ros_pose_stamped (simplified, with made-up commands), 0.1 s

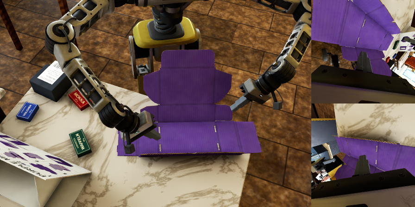R 517 -152 118, -1 64 -77, 1 -77 -64, 0. L 447 151 116, 1 -62 -79, 1 -79 62, 0. Base. Camera 1027 -266 987, -59 13 -80, 19 98 2
right_pose: {position: {x: 0.5165, y: -0.1522, z: 0.1184}, orientation: {x: -0.940, y: -0.007, z: 0.001, w: 0.340}}
right_gripper: {position: 0.0000}
left_pose: {position: {x: 0.4472, y: 0.1510, z: 0.1162}, orientation: {x: 0.945, y: 0.009, z: 0.004, w: 0.327}}
left_gripper: {position: 0.0000}
base: {forward: 0.0000, left: 0.0000, turn_left: 0.000}

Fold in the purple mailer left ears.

right_pose: {position: {x: 0.5180, y: -0.1543, z: 0.1162}, orientation: {x: -0.940, y: -0.007, z: 0.002, w: 0.341}}
left_pose: {position: {x: 0.4490, y: 0.1484, z: 0.1152}, orientation: {x: 0.945, y: 0.009, z: 0.003, w: 0.326}}
left_gripper: {position: 0.0003}
base: {forward: 0.0349, left: -0.0011, turn_left: -0.085}
